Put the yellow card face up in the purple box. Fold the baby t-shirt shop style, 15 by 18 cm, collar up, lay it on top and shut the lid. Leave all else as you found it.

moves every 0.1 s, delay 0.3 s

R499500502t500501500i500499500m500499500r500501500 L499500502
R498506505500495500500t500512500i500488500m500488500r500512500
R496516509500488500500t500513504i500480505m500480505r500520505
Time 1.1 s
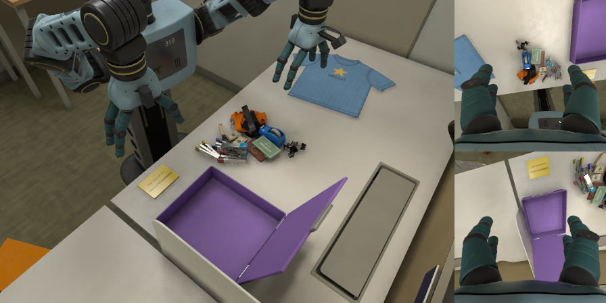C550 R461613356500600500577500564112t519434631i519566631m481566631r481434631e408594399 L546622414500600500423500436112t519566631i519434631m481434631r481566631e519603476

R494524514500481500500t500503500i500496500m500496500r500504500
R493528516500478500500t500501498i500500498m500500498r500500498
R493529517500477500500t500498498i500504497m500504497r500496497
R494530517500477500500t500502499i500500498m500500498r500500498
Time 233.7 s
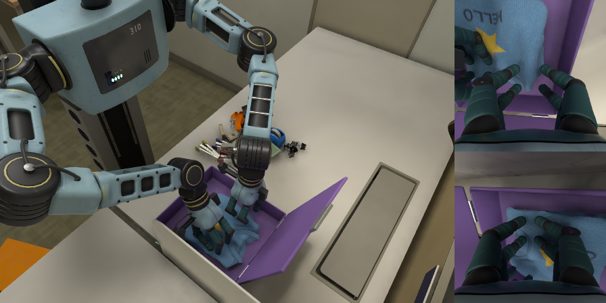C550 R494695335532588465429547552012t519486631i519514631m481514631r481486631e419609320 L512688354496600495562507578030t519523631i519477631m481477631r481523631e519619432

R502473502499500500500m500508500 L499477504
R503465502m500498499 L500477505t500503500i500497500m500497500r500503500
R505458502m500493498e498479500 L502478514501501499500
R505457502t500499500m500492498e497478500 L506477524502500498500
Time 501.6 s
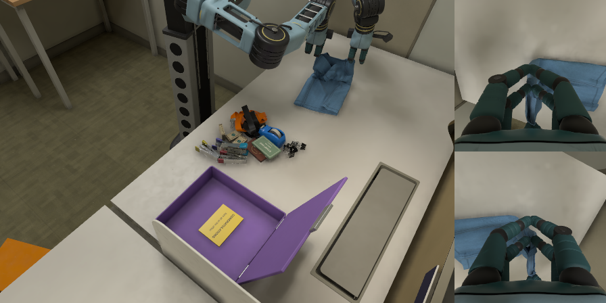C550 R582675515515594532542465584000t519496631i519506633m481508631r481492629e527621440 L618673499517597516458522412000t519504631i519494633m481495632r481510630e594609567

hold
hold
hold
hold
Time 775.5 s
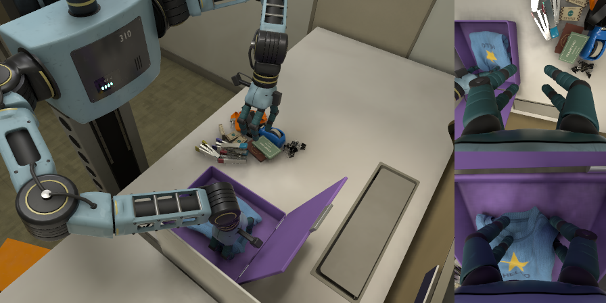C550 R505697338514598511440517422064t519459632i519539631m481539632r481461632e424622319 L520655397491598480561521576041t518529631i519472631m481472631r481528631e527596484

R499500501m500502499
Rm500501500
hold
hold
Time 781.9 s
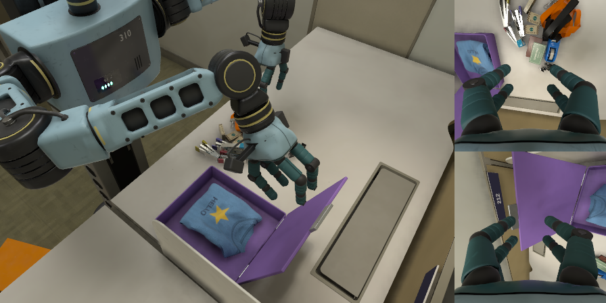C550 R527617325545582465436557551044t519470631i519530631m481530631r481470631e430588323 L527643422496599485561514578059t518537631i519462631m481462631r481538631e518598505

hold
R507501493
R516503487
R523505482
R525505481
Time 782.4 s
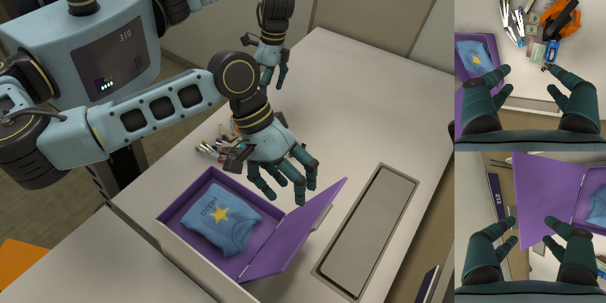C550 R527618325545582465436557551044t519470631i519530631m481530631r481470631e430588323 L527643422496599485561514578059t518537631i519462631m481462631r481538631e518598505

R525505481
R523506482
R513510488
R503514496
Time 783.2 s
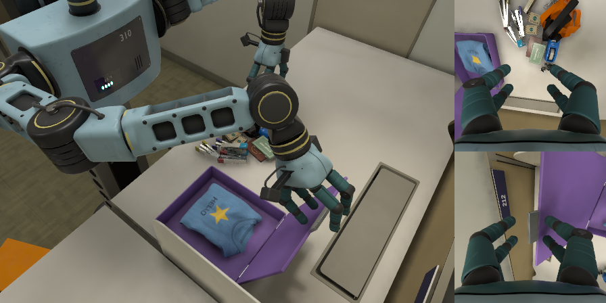C550 R540623315545582465435557551044t519470631i519530631m481530631r481470631e440592332 L527643422496599485561514578059t518537631i519462631m481462631r481538631e518598505

R494512503
R496506502
hold
hold
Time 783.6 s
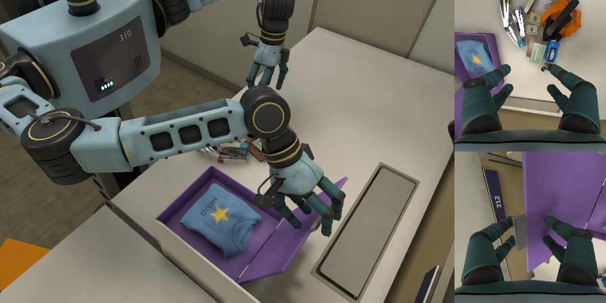C550 R538629316545582465436557551044t519470631i519530631m481530631r481470631e437594329 L527642422496599485561514578059t518537631i519462631m481462631r481538631e518598505

hold
R496496502t500505499i500492498m500492498r500508498
R492493505t500516496i500476493m500476493r500524493
R487489508t500525491i500464485m500463484r500537485
R483488511t500523491i500466483m500465483r500535483
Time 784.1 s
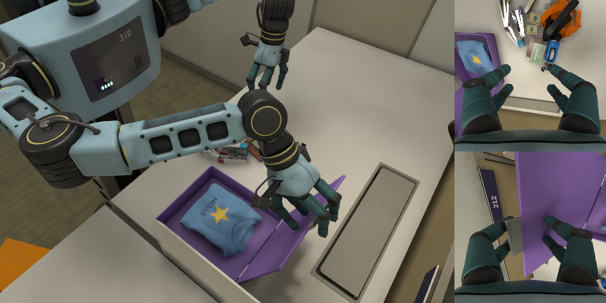C550 R538630317545582465436557551044t519470631i519530631m481529631r481470631e437595328 L527643422496599485561514578059t518537631i519462631m481462631r481538631e518598505

R481487514t500515494i500470485m500470485r500527487
R479488515t500505499i500478491m500478491r500516494
R477490517t500497502i500489496m500488495r500504499
R476491517t500494502i500503502m500499500r500498501
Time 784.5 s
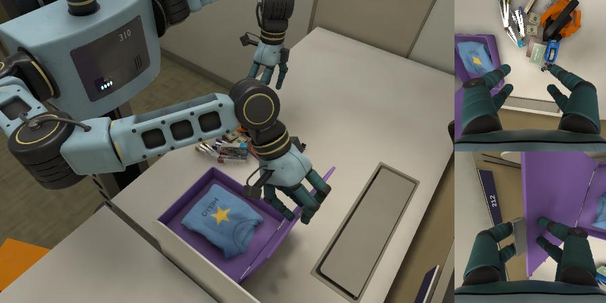C550 R533627320543583466435555552013t519488626i519517628m481517628r481488626e435593326 L527642422496599485561514578059t518537631i519462631m481462631r481538631e518598505

R481492513t500493502i500511504m500505502r500494502
Rt500496502i500507504m500505503r500496502
R495498503t500495503i500512505m500512505r500490504
hold
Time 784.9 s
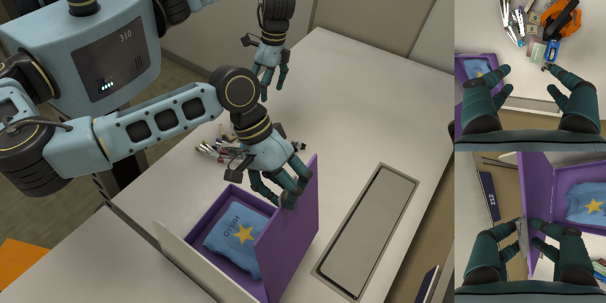C550 R526624326545582465436557551008t519485628i519508625m481509626r481488627e430591322 L527643422496599485561514578059t518537631i519462631m481462631r481538631e518598505

Rr500494502
hold
hold
R499499500500497500500t500497500i500503500m500503500r500497500
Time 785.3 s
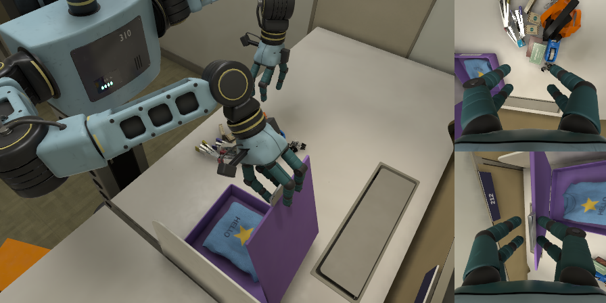C550 R525623327545582465436557551025t519479631i519520631m481520631r481480631e429591321 L527643422496599485561514578059t518537631i519462631m481462631r481538631e518598505

R499499499500494500500t500495500i500505500m500505500r500495500
R497501500
R494502503t500495500i500505500m500505500r500495500
R489504507r500496500
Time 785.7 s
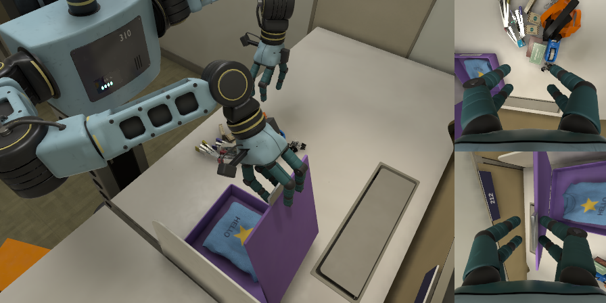C550 R525623327545582465435557550030t519477631i519523631m481523631r481477631e428591321 L527642422496599485561514578059t518537631i519462631m481462631r481538631e518598505

R484505510t500497500i500504500m500504500r500496500
R479506513m500502500
R475508516
R472511518
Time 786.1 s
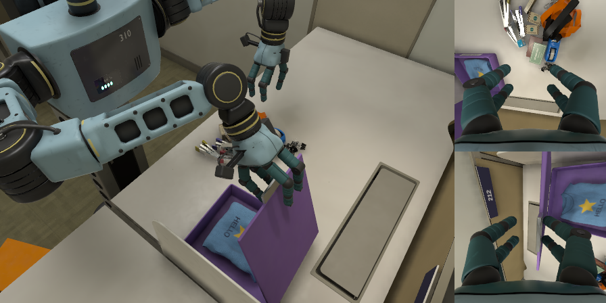C550 R523624328547582467433557547040t519472631i519528631m481528631r481472631e427592320 L527643422496599485561514578059t518537631i519462631m481462631r481538631e518598505

R471515520
R470519520
R471522519
R472525518
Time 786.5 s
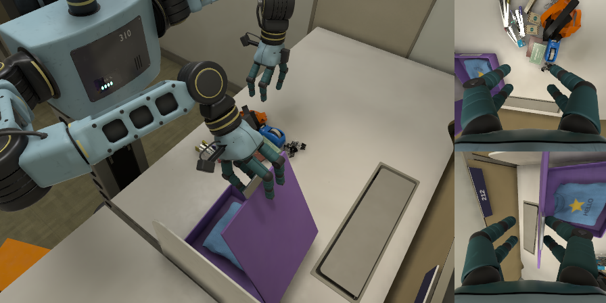C550 R515627334547582467433558547043t519470631i519530631m481530631r481470631e422592317 L527642422496599485561514578059t518537631i519462631m481462631r481538631e518598505

R474527517
R475529516
R477531515
R480531514
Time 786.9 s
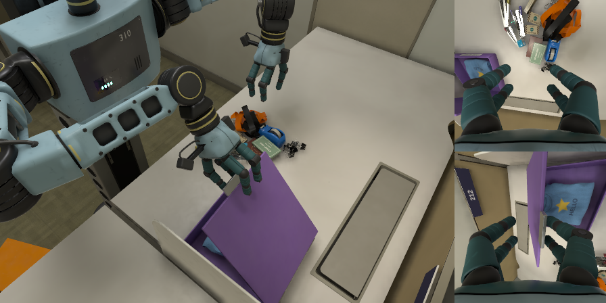C550 R506635340547582467433558547044t519470631i519530631m481530631r481470631e418595314 L527642422496599485561514578059t518537631i519462631m481462631r481538631e518598505

R482529512
R488519508e499506499
Re500501500
hold
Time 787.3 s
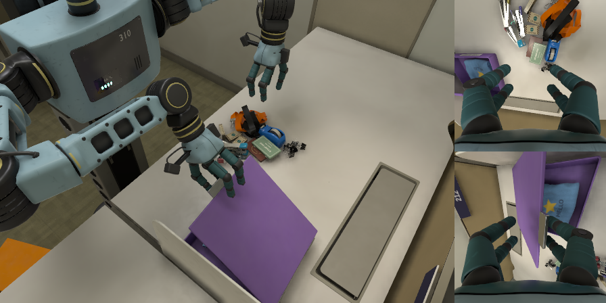C550 R498646346547582467433558547044t519470631i519530631m481530631r481470631e416599312 L527642422496599485561514578059t518537631i519462631m481462631r481538631e518598505

hold
hold
R493512504
R488524507
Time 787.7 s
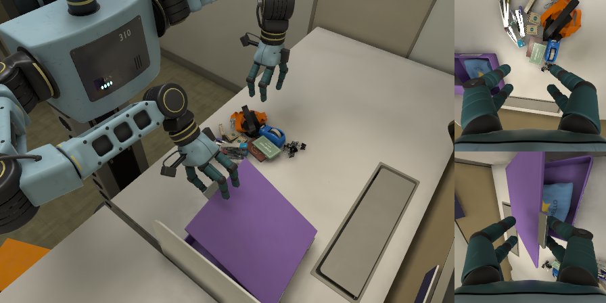C550 R496649347547582467433557548044t519470631i519530631m481530631r481470631e416601312 L527643422496599485561514578059t518537631i519462631m481462631r481538631e518598505

R485534510
R485536509
R486536508
R488534507
R491531506
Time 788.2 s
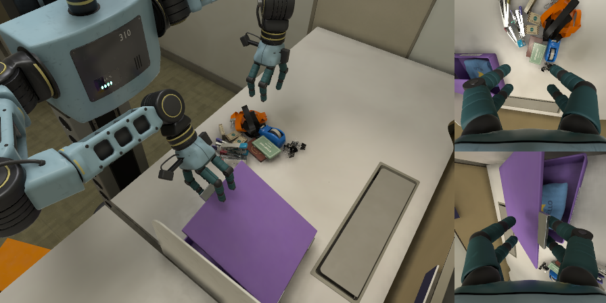C550 R494656349547582467433557547044t519470631i519530631m481530631r481470631e415604312 L527642422496599485561514578059t518537631i519462631m481462631r481538631e518598505

R492528505e502512502
R494525504e503508502
R495522503e502510502
R496520502e501509501
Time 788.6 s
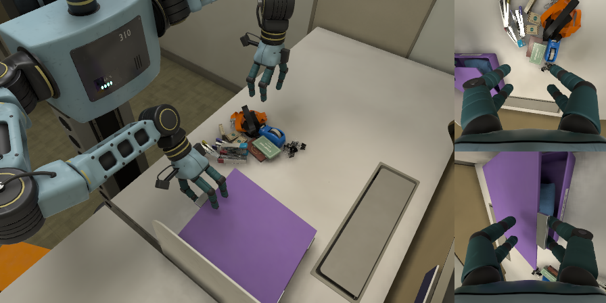C550 R490668351547582467433557548044t519470631i519530631m481530631r481470631e416610312 L527642422496599485561514578059t518537631i519462631m481462631r481538631e518598505

R496518502
R496516501
R497514501
R498512500
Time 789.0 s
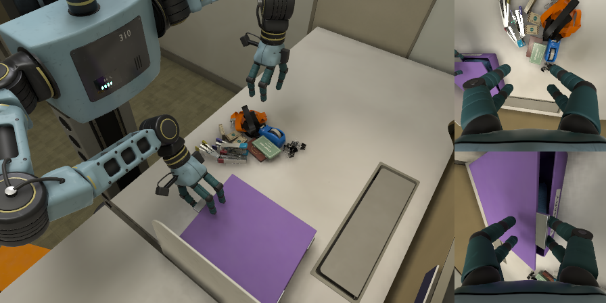C550 R489676353547582467433557548044t519470631i519530631m481530631r481470631e416613313 L527643422496599485561514578059t518537631i519462631m481462631r481538631e518598505

R499511500
R499509500
R499508500
R499507500
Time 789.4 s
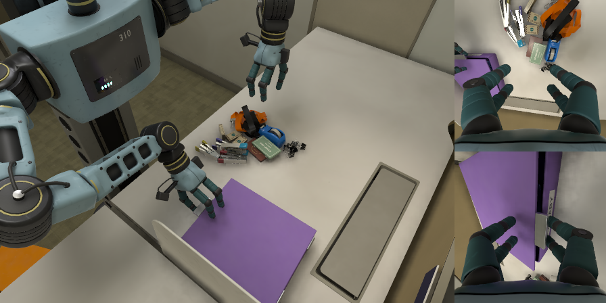C550 R488682353547582467433557548044t519470631i519530631m481530631r481470631e417616313 L527642422496599485561514578059t518537631i519462631m481462631r481538631e518598505

R499507500
R499506500
R499506500m500500499
hold
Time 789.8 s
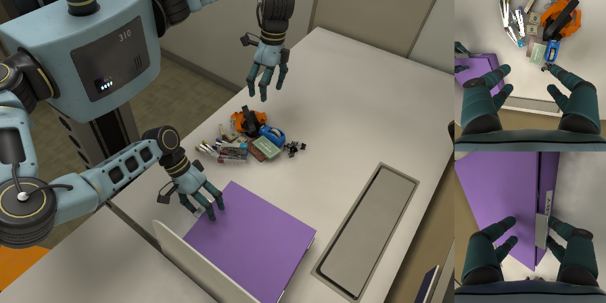C550 R488685353547582467433557548044t519470631i519530631m481530631r481470631e417618314 L527642422496599485561514578059t518537631i519462631m481462631r481538631e518598505

R499502500
hold
hold
Rm500500501
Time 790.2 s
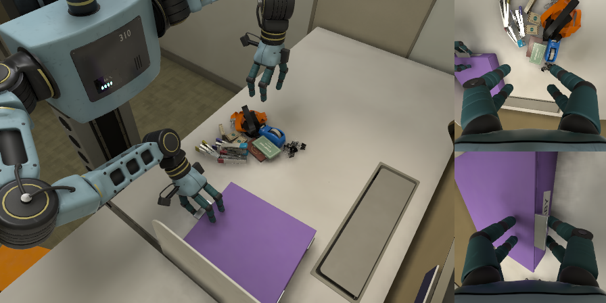C550 R488687353547582467433557548044t519470631i519530631m481530631r481470631e417619314 L527643422496599485561514578059t518537631i519462631m481462631r481538631e518598505

hold
R499500500
R499502500
R499504500
R499505500
R499506500
R499506500
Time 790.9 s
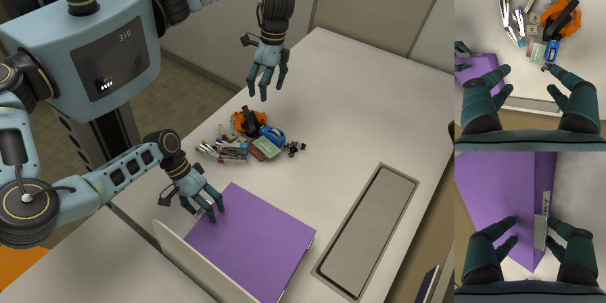C550 R488687353547582467433557548044t519470631i519530631m481530631r481470631e417619314 L527642422496599485561514578059t518537631i519462631m481462631r481538631e518598505

R499505500
R499499500
hold
Rr500502501
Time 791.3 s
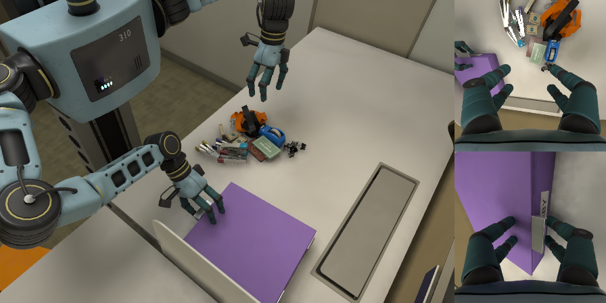C550 R488689353547582467433557547044t519470631i519530631m481530631r481469631e417620314 L527642422496599485561514578059t518537631i519462631m481462631r481538631e518598505

hold
hold
Rr500502500
hold
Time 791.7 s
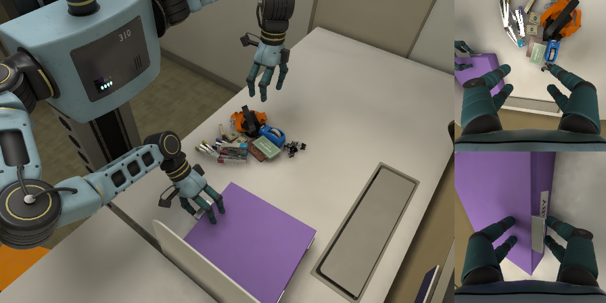C550 R488689353547582467433557547045t519470631i519530631m481530631r481469631e417620314 L527643422496599485561514578059t518537631i519462631m481462631r481538631e518598505

R499501499
R499502499
hold
R499503499t500501501r500502499
Rr500502499
R498502500
R496502502
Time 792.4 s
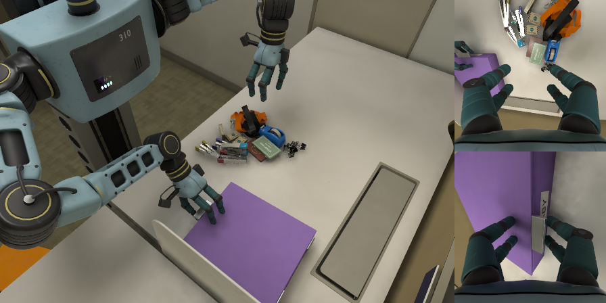C550 R488689353547582467433557547044t519470631i519530631m481530631r481470631e417620314 L527642422496599485561514578059t518537631i519462631m481462631r481538631e518598505

R494503504t500502500
R493503506
R491502508t500504499
R490502509r500504500
R490502509500501501500t500506498i500494499m500493499r500507499
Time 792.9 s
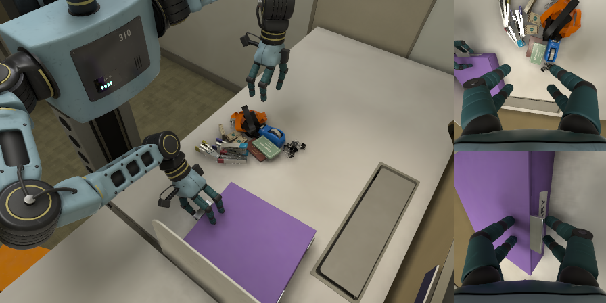C550 R487689353547582467433558547046t519468632i519530631m481530631r481469631e417621314 L527643422496599485561514578059t518537631i519462631m481462631r481538631e518598505

R491502508t500507498i500491498m500490498r500510498
R492502508
Rr500508499
R495503504t500504500
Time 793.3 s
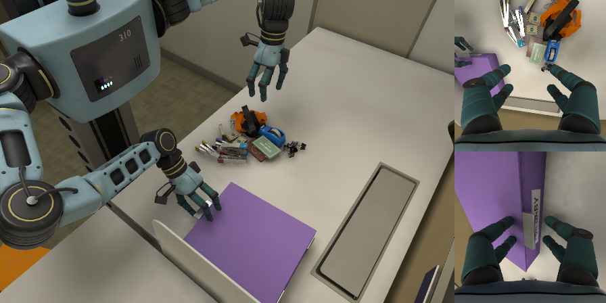C550 R485689356547582466434558547045t519468631i519529631m481529631r481468631e417621315 L527642422496599485561514578059t518537631i519462631m481462631r481538631e518598505

R497503502501500501500
Rt500503500i500502500m500502500r500505499
Rt500502500i500503501m500504501r500504500
R499500500500500500500i500504501m500504501r500503500
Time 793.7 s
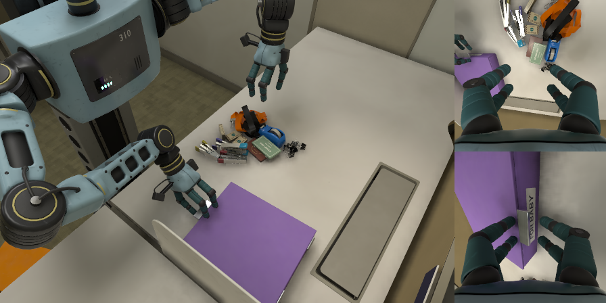C550 R484689357547581466434558548036t519470630i519522629m481521630r481469630e418622315 L527643422496599485561514578059t518537631i519462631m481462631r481538631e518598505

R497498501t500501500i500501500m500501500r500502500
R495496504t500499500i500499500m500498500r500500499
R494487505500498502500t500497500i500500499m500500499r500497500
R496476503497495503500t500495500i500503500m500503500r500495500
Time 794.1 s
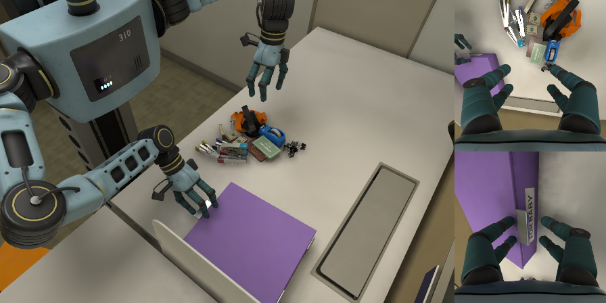C550 R483689357547581466434558548040t519469631i519525630m481523630r481468631e418622315 L527643422496599485561514578059t518537631i519462631m481462631r481538631e518598505

R498467500495492504500t500485500i500520501m500521501r500484501
R500463499493491504500t500486500i500522501m500524501
R506469495492489505500i500518501r500489500
R515479490490487505500i500510500
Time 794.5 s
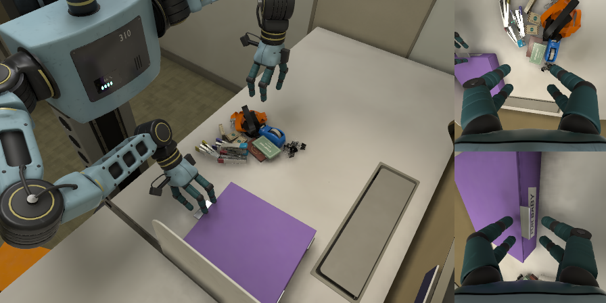C550 R482684359546582466431557545045t519465631i519526630m481525630r481465631e418621315 L527642422496599485561514578059t518537631i519462631m481462631r481538631e518598505

R522488485488485506500m500505500e508481502
R526492482488484506500e508482503
R526493481488484507500
R526493481488484507500i500501500
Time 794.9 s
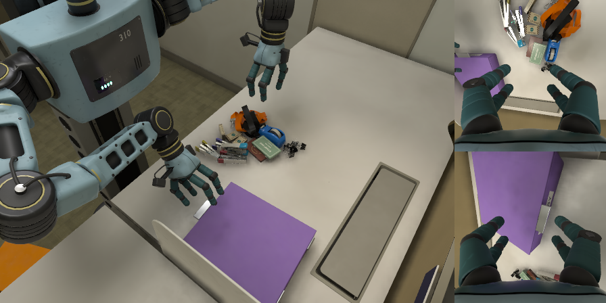C550 R485675356546581464423557529078t519452631i519546631m481546631r481453631e419614314 L527642422496599485561514578059t518537631i519462631m481462631r481538631e518598505

R526493482488484506500
R526493481488483506500
R526493481488483506500
R526493481488484506500
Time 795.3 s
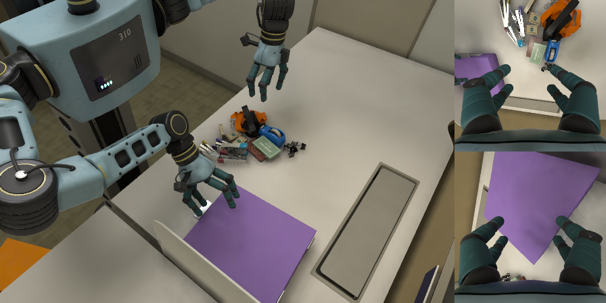C550 R495672350546580461415552505079t519452631i519548631m481548631r481452631e422608315 L527643422496599485561514578059t518537631i519462631m481462631r481538631e518598505

R526493481488484506500
R526493481487484506500
R527496480487484506500
R530501477488484506500e512493509
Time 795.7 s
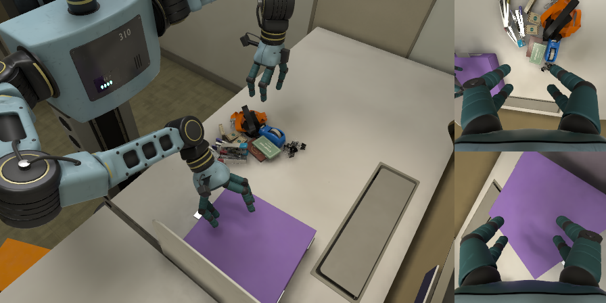C550 R504670343548578459412544481079t519452631i519548631m481548631r481452631e424604316 L527643422496599485561514578059t518537631i519462631m481462631r481538631e518598505

R532504475488484506500
R533506474489484506500
R533506474488484506500
R532507473488484506500
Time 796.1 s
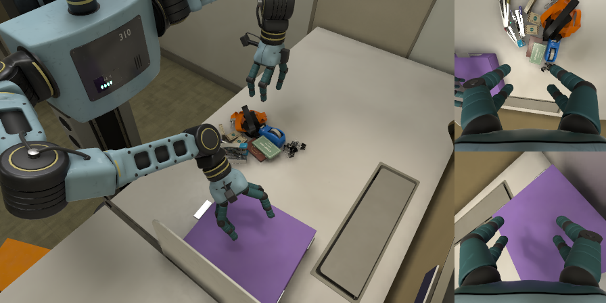C550 R514670336549576457415532459079t519452631i519548631m481548631r481452631e427601319 L527643422496599485561514578059t518537631i519462631m481462631r481538631e518598505

R532506473488484506500
R533506473488484506500
R533507474489485506500
R533507474489485506500
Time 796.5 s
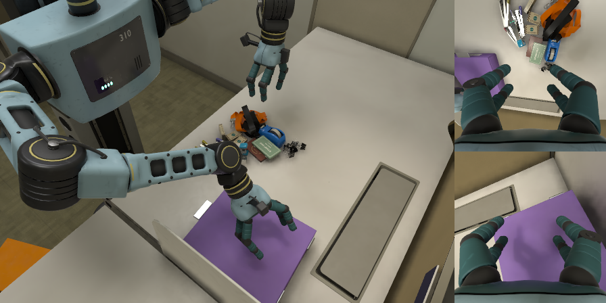C550 R526672327551574456422518440079t519452631i519548631m481548631r481452631e432602322 L527642422496599485561514578059t518537631i519462631m481462631r481538631e518598505

R528509477491488504500
R521513482494492502500
R514516487
R511518490
